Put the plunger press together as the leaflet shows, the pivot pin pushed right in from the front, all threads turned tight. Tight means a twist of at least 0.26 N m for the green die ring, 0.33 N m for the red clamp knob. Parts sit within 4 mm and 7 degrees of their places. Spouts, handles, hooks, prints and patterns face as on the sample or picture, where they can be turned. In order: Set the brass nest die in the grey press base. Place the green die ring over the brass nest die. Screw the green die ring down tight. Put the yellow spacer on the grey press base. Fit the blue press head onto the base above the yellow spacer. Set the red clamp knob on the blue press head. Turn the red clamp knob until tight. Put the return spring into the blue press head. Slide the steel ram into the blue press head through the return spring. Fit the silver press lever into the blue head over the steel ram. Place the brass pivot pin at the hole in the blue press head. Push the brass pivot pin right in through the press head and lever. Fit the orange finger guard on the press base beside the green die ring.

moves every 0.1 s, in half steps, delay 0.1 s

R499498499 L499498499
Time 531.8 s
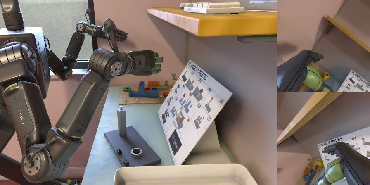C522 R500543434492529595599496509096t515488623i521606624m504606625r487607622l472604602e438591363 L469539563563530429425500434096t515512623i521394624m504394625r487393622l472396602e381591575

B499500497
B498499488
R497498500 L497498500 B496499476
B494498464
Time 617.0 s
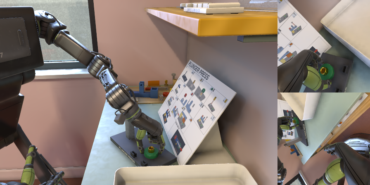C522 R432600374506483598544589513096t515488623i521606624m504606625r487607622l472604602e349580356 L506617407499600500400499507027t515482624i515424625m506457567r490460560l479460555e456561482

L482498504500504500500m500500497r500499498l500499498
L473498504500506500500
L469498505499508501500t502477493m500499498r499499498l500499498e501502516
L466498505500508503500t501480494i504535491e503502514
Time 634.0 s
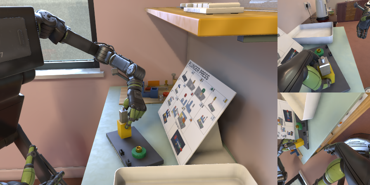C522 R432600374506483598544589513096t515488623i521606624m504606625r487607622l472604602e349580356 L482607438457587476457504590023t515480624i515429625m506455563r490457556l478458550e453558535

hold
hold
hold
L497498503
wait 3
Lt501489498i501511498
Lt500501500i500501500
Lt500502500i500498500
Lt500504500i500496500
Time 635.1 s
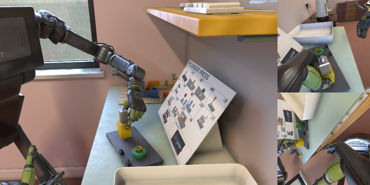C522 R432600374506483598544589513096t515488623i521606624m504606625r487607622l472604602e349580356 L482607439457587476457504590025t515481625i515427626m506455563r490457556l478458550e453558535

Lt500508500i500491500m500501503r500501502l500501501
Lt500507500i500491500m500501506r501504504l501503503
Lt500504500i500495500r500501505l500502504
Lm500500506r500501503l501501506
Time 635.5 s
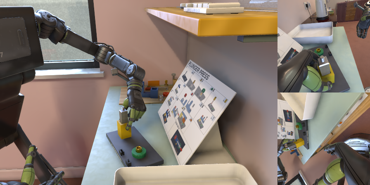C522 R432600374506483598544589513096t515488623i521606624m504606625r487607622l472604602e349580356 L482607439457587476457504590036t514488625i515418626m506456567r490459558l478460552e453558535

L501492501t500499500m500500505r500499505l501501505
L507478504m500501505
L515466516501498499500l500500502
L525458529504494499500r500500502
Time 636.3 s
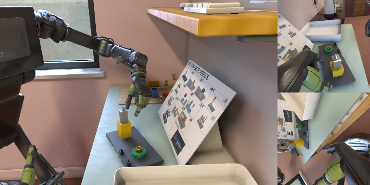C522 R432600374506483598544589513096t515488623i521606624m504606625r487607622l472604602e349580356 L490597452462590479447497584038t514489624i515417626m506457574r490459565l479461559e453551543

L531486595521474496500
L530488594520474495500
L530492594520474495500
L531494595520474495500
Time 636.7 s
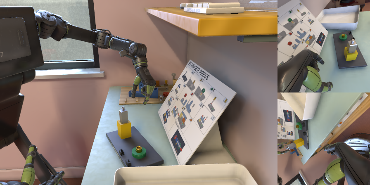C522 R432600375506483598544589513096t515488623i521606624m504606625r487607622l472604602e349580356 L498595473469594487431487571038t514490624i515416626m506457574r490460566l479461559e449541554

L528496595521474496500
L527498597521474496500
L528500595521474496500
L528502595520474495500
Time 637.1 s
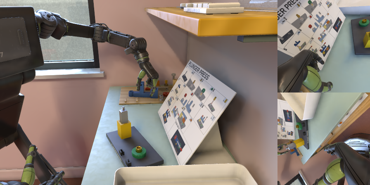C522 R432600375506483598544589513096t515488623i521606624m504606625r487607622l472604602e349580356 L505595494474596496418480553038t514490624i515416626m506457574r490460566l479461559e444534561

L527502594520474495500
L528504595521474496500
L527508594521474496500
L527512594520474495500
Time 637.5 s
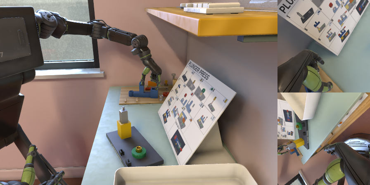C522 R432600375506483598544589513096t515488623i521606624m504606625r487607622l472604602e349580356 L512596515476597505408476532038t514490624i515416626m506457574r490460566l479461559e441529565

L525516592521476493500
L524522588520476495500
L519524571517480497500
L511522545511486497500e504504496
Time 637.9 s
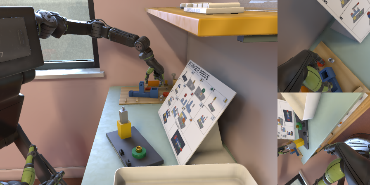C522 R432600375506483598544589513096t515488623i521606624m504606625r487607622l472604602e349580356 L518601535478596515404476511038t514490624i515416626m506457574r490460566l479461559e439529566

L504516521509492497500e503498497
L501504507e503500497
hold
hold
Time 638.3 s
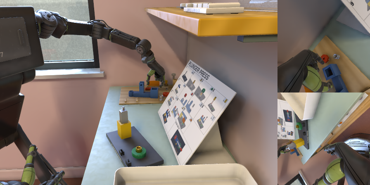C522 R432600375506483598544589513096t515488623i521606624m504606625r487607622l472604602e349580356 L519604540478596519403477505038t514490624i515416626m506457574r490460566l479461559e440529565

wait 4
L497496497
hold
L499496499
hold
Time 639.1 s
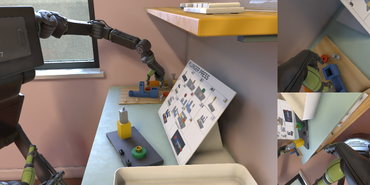C522 R432600375506483598544589513096t515488623i521606624m504606625r487607622l472604602e349580356 L519604540478596519403477505038t514490624i515416626m506457574r490460566l479461559e440529565

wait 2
Le503488500
Le507480499
hold
Le509484497
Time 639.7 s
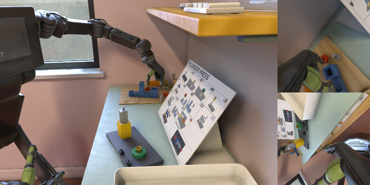C522 R432600375506483598544589513096t515488623i521606624m504606625r487607622l472604602e349580356 L519604540478596519403477505038t514490624i515416626m506457574r490460566l479461559e441527565

hold
L499496499499500499500e503484500
Le504484499
L497496500
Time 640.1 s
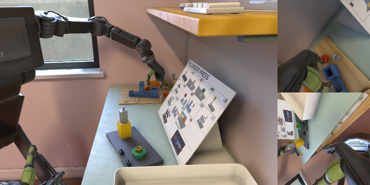C522 R432600375506483598544589513096t515488623i521606624m504606625r487607622l472604602e349580356 L519604540478596519403477505038t514490624i515416626m506457574r490460566l479461559e442524565

Le509486497
hold
Le507484496
hold
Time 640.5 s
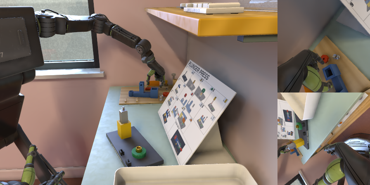C522 R432600375506483598544589513096t515488623i521606624m504606625r487607622l472604602e349580356 L519604540479596518403477505038t514490624i515416626m506457574r490460566l479461559e443521565

Re501498501 Le509484494
hold
hold
hold
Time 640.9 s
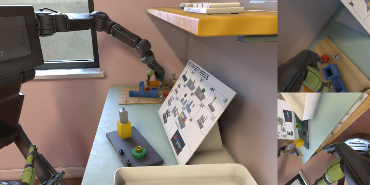C522 R432600375506483598544589513096t515488623i521606624m504606625r487607622l472604602e349579357 L519604540478596518403477505038t514490624i515416626m506457574r490460566l479461559e444518564

hold
L497498500
L497506500
L499516501
L499532504
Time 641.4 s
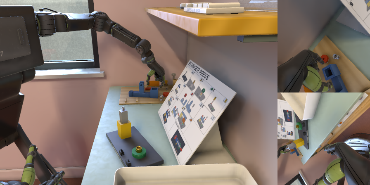C522 R432600375506483598544589513096t515488623i521606624m504606625r487607622l472604602e349579357 L519604540478596519403477505038t514490624i515416626m506457574r490460566l479461559e444518564

L498540507
L498534507e514504489
L499522504500500500500e510500490
L499508501
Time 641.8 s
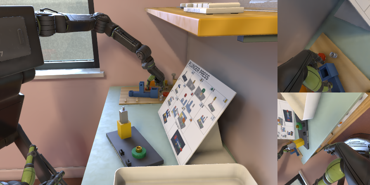C522 R432600375506483598544589513096t515488623i521606624m504606625r487607622l472604602e349580357 L519613541478596519403477505038t514490624i515416626m506457574r490460566l479461559e447520561

hold
L497498500
Lt500495500i500504500
hold
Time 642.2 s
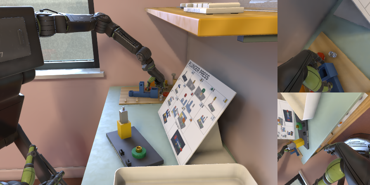C522 R432600375506483598544589513096t515488623i521606624m504606625r487607622l472604602e349580356 L519614542478596519403477505038t514490624i515416626m506457574r490460566l479461559e447520561

Li500504500
Lt501496500i500505500
Li500505500
Lt500496500i500506500
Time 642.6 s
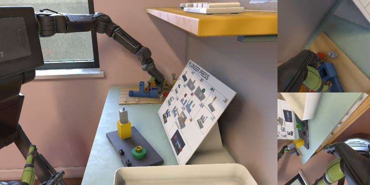C522 R432600375506483598544589513096t515488623i521606624m504606625r487607622l472604602e349580357 L519614542478596519403477505029t515484625i515422626m506457574r490460566l479461559e447520561

Lt500496500i500506500
Lt500496500i500501500
Lt501494499i501508499
Lt502480496i503521495m500500497r500500498l500499498
Lt503468491i505533489r500500497l501500497
Lt503465489i505535487m500500497l501499497
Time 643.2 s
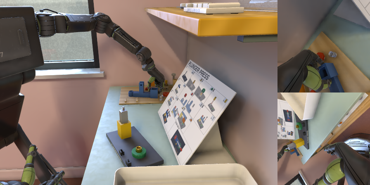C522 R432600375506483598544589513096t515488623i521606624m504606625r487607622l472604602e349580357 L519614542478596519403477505024t515481624i516427626m506457572r490460565l478461558e447520561

Lt503464488i504535487m500500497r500500497l501499498
Lm500500497r500500497l501500498
Lm500500497l500500498
Lm500500497r500500497l500500498
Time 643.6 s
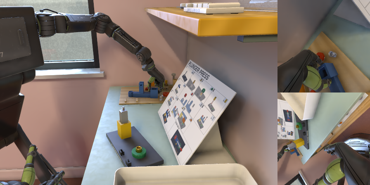C522 R432600375506483598544589513096t515488623i521606624m504606625r487607622l472604602e349580357 L519614542478596519403477505023t515480624i514428625m506457569r490460561l479460555e447520561

hold
L497494497i506535487m500500497r500499497l500499498
L494486497500504500500
L490478496500510500500
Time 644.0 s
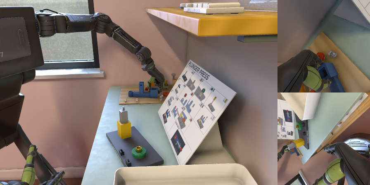C522 R432600375506483598544589513096t515488623i521606624m504606625r487607622l472604602e349580357 L519614541478596519403477505023t516480625i517427626m506457565r491459558l479459553e447520561

L485474493500518500500m500499498r499499499l500499499
L480472488500524500500
L476468484500530500500
L473468481501536501500m500499499r500499499l500500499
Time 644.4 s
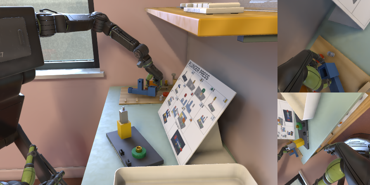C522 R432600375506483598544589513096t515488623i521606624m504606625r487607622l472604602e349580357 L516609540482596521405478520023t515480625i520427626m506456563r490458557l478458552e443519565

L472468480500538503500
L471470478500538503500t505465488r500499499
L472472477501538501500
L473472476500536500500
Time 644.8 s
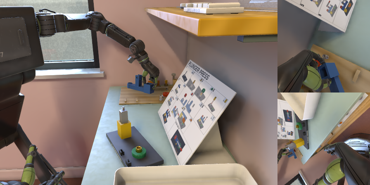C522 R432600375506483598544589513096t515488623i521606624m504606625r487607622l472604602e349580356 L511604536488596526414477546024t515480625i520427626m506455562r490458556l478458551e437518569

L474472473500536500500
L472472474501538501500
L474474473500538503500
L474474473500538503500t505464487
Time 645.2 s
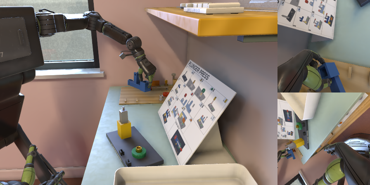C522 R432600375506483598544589513096t515488623i521606624m504606625r487607622l472604602e349580357 L506598531496596528430478568024t517480625i520427626m506455562r490457556l478458551e433518572

L475476471501538501500
L475476471500536500500
L475476471500536500500
L475478471501538501500
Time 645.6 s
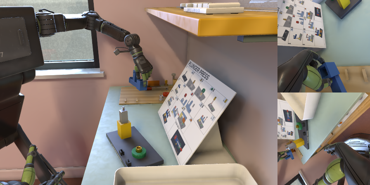C522 R432600375506483598544589513096t515488623i521606624m504606625r487607622l472604602e349580357 L501594525504596527452478585024t519480625i520427626m506455562r490457556l478458551e431518573

L476478470501538501500
L478478469501538501500
L478478469500538500500
L476478467500536500500
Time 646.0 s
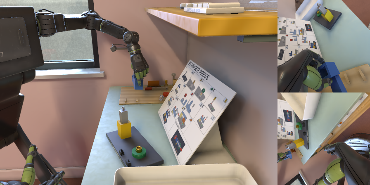C522 R432600375506483598544589513096t515488623i521606624m504606625r487607622l472604602e349580357 L497590518511596524479478595024t519479625i520427626m506455562r490457556l478458551e431518573

L476480467503536500500
L479480467503538500500
L481480469501538501500
L479482467500536500500
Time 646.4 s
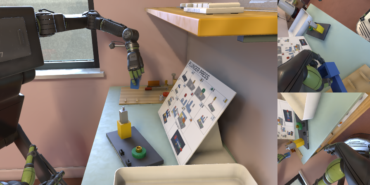C522 R432600375506483598544589513096t515488623i521606624m504606625r487607622l472604602e349580357 L493587511518596520506478597024t519479625i520427626m506455562r490457556l478458551e433517572

L479482467500536500500
L479482467503538500500
L481482466503538500500t504465488
Re500500500 L481482466500538500500e526490483
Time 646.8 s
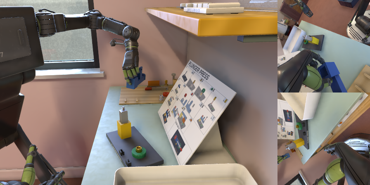C522 R432600375506483598544589513096t515488623i521606624m504606625r487607622l472604602e349580357 L489584504523596514533478592024t519480625i520427626m506455562r490457556l478458551e436517570

L481482466500536500500
L482482464501536499500
L481486466503538500500
L484484466503538500500
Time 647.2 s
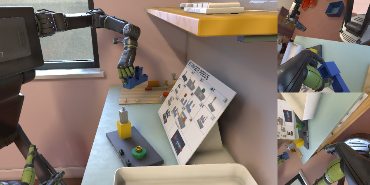C522 R432600375506483598544589513096t515488623i521606624m504606625r487607622l472604602e349580356 L486581496526596507558479579024t522480625i520427626m506455562r490457556l478458551e442515566

L485484464501536499500
L485486464501536499500t500465487
L484486466501536499500
L485486464501538499500e530486468
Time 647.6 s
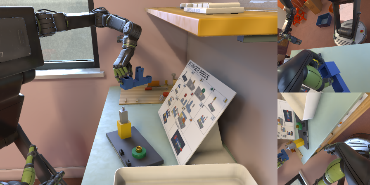C522 R432600375506483598544589513096t515488623i521606624m504606625r487607622l472604602e349580356 L483579489526596500577479560024t522480625i520427626m506455562r490457556l478458551e448514561

L485486464500538500500
L485484464500536500500
L486486463501536499500
L488488464501538499500
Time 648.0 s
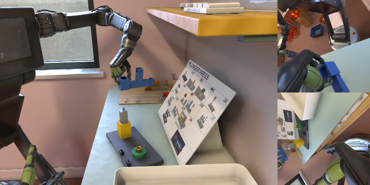C522 R432600375506483598544589513096t515488623i521606624m504606625r487607622l472604602e349581356 L480577481525597492591479536023t522479624i520427626m506455562r490457556l478458551e454512554

L489488463500538497500t499465488i501536486
L489488463500536497500
L489488463500536500500
L489488463500538500500t498465488i506534487e528490451
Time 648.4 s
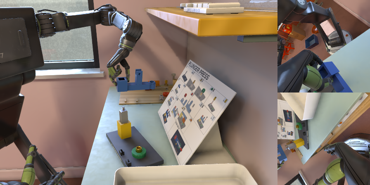C522 R432600375506483598544589513096t515488623i521606624m504606625r487607622l472604602e349581356 L478575472522596485597479509023t522479624i514428625m506455562r490457556l478458551e460510545

L491490462500538497500e526490449
L492490466500534497500e522490454
L495492480500520497500t498465488i501536486
hold
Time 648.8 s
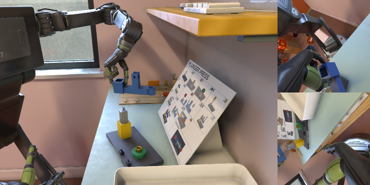C522 R432600374506483598544589513096t515488623i521606624m504606625r487607622l472604602e349580357 L476574464517596480596479483023t517479624i522427626m506455562r490457556l478458551e466509535

Lt505465488
L497496503499500499500
hold
L497496497500502500500t499465488i506535487
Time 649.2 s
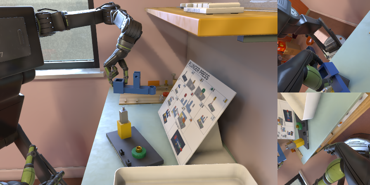C522 R432600375506483598544589513096t515488623i521606624m504606625r487607622l472604602e349580357 L476574464517596479596479482023t520480625i514428625m506455562r490457556l478458551e466508534

L497494483500516500500
L495492469500530497500
L496492462500536497500
L496492462500538497500
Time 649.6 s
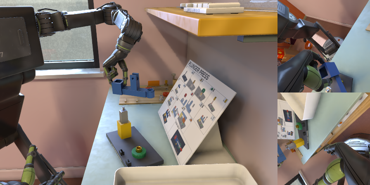C522 R432600375506483598544589513096t515488623i521606624m504606625r487607622l472604602e349580357 L476573460514596477593479468023t517479624i520427626m506455562r490457556l478458551e468508530

L499494462499538499500
L501494460499538499500e512494444
L502496462499538499500e511492439
L505496462500536497500
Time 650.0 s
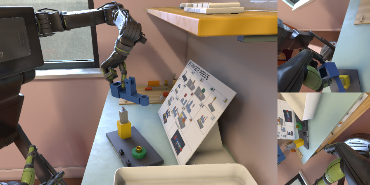C522 R432600374506483598544589513096t515488623i521606624m504606625r487607622l472604602e349580357 L476573451506596474580479443023t516479624i521427626m506455562r490457556l478458551e471508518

L509498463499536499500
L513502465499538499500t505465488i500536486
L516504471499536499500
L519506476499532499500
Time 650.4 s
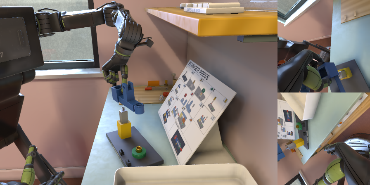C522 R432600374506483598544589513096t515488623i521606624m504606625r487607622l472604602e349580357 L478574442498596473561479423023t517479624i515427625m506455562r490457556l478458551e473508506

L516508485499524499500i506535487
L510510493499514499500t497465488
L504506499497506497500
hold
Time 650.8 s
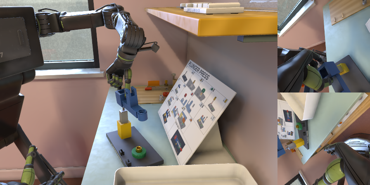C522 R432600374506483598544589513096t515488623i521606624m504606625r487607622l472604602e349580357 L481576439494596473548479415023t520479625i520427626m506455562r490457556l478458551e473510499

hold
hold
Lt505466488i500536486
L499498504
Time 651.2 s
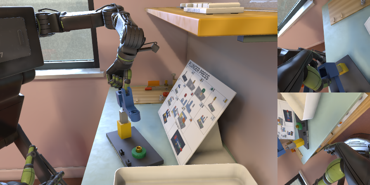C522 R432600374506483598544589513096t515488623i521606624m504606625r487607622l472604602e349580357 L481577439495596473548479415023t516479624i521427626m506455562r490457556l478458551e473510499

L500498506
Li506535487
Lt498465488
hold
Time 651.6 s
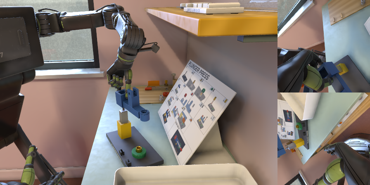C522 R432600374506483598544589513096t515488623i521606624m504606625r487607622l472604602e349580357 L482577439494596473548479415023t522480624i517428626m506455562r490457556l478458551e473511499

hold
hold
Li498536486
hold
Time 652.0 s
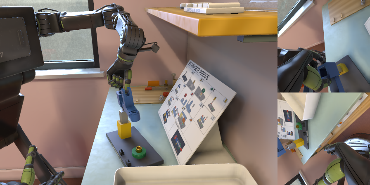C522 R432600374506483598544589513096t515488623i521606624m504606625r487607622l472604602e349580357 L482577439495596473548479415023t516479624i523427626m506455562r490457556l478458551e473511499

Lt505465488
hold
hold
hold
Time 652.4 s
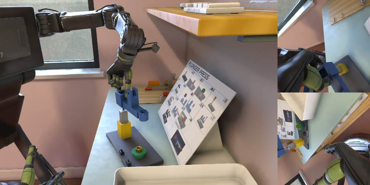C522 R432600374506483598544589513096t515488623i521606624m504606625r487607622l472604602e349580357 L482577439495596473548479415023t520479625i514428625m506455562r490457556l478458551e473511499

Lt498465488i506535487
hold
hold
hold
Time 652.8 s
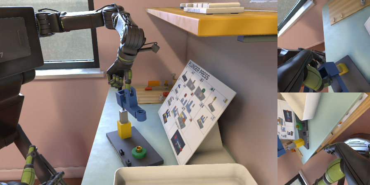C522 R432600374506483598544589513096t515488623i521606624m504606625r487607622l472604602e349580357 L482577439494596473548479415023t518479624i519427626m506455562r490457556l478458551e473511499

hold
hold
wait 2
L497500503t504467489i500535487e500496497
L497506503t504470490i499532488e502500493
